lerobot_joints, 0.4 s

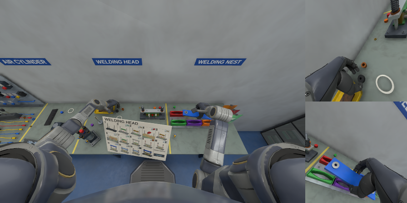R joints 71 2 -51 109 9 -74 -11, 440 -307 207, 0 0 -100, 99 -15 0, 39, tips 15 20 124, 23 73 125, 6 73 125, -10 42 56, -22 42 51. L joints 49 49 -85 38 95 -35 -61, 574 325 45, 0 0 -100, -86 50 0, 34, tips 15 -22 125, 23 -72 126, 6 -71 125, -10 -40 67, -22 -39 60. Torso joints 770. Base. Head 0 54. Camera 106 1 821, 58 0 -81, 0 -100 0
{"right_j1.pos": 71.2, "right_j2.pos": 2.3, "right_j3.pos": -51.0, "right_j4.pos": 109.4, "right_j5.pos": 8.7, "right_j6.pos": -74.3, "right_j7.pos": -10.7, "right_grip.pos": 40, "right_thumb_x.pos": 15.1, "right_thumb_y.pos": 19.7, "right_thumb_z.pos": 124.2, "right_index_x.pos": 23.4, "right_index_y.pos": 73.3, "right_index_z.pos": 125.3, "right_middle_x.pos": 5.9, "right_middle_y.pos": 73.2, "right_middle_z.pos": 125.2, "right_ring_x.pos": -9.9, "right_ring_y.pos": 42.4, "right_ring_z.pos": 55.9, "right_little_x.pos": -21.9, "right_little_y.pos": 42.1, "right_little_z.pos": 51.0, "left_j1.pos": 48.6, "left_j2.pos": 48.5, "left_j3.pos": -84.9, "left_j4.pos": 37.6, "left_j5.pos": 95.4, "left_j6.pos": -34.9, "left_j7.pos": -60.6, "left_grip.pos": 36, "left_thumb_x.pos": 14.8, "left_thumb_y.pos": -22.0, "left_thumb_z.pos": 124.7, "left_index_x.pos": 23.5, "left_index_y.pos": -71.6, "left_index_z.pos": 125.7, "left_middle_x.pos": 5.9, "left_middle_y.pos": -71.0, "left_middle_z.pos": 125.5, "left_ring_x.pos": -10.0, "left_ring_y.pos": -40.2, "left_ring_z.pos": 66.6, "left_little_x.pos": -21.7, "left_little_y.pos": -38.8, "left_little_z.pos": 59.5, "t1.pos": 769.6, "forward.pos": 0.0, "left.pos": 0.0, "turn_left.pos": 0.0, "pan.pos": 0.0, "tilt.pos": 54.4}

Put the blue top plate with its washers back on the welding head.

{"right_j1.pos": 59.7, "right_j2.pos": 7.4, "right_j3.pos": -62.7, "right_j4.pos": 107.2, "right_j5.pos": 0.1, "right_j6.pos": -74.1, "right_j7.pos": 11.2, "right_grip.pos": 25, "right_thumb_x.pos": 15.7, "right_thumb_y.pos": 40.7, "right_thumb_z.pos": 119.2, "right_index_x.pos": 22.4, "right_index_y.pos": 62.0, "right_index_z.pos": 123.1, "right_middle_x.pos": 5.5, "right_middle_y.pos": 62.8, "right_middle_z.pos": 122.1, "right_ring_x.pos": -10.1, "right_ring_y.pos": 42.6, "right_ring_z.pos": 55.8, "right_little_x.pos": -21.4, "right_little_y.pos": 41.7, "right_little_z.pos": 51.2, "left_j1.pos": 48.5, "left_j2.pos": 48.5, "left_j3.pos": -84.8, "left_j4.pos": 37.4, "left_j5.pos": 95.6, "left_j6.pos": -34.9, "left_j7.pos": -60.8, "left_grip.pos": 36, "left_thumb_x.pos": 15.0, "left_thumb_y.pos": -22.5, "left_thumb_z.pos": 124.9, "left_index_x.pos": 23.5, "left_index_y.pos": -71.6, "left_index_z.pos": 125.7, "left_middle_x.pos": 5.9, "left_middle_y.pos": -70.5, "left_middle_z.pos": 125.0, "left_ring_x.pos": -10.0, "left_ring_y.pos": -41.0, "left_ring_z.pos": 66.1, "left_little_x.pos": -21.5, "left_little_y.pos": -38.7, "left_little_z.pos": 59.5, "t1.pos": 770.4, "forward.pos": 0.0, "left.pos": -0.2, "turn_left.pos": 0.0, "pan.pos": 0.0, "tilt.pos": 54.4}
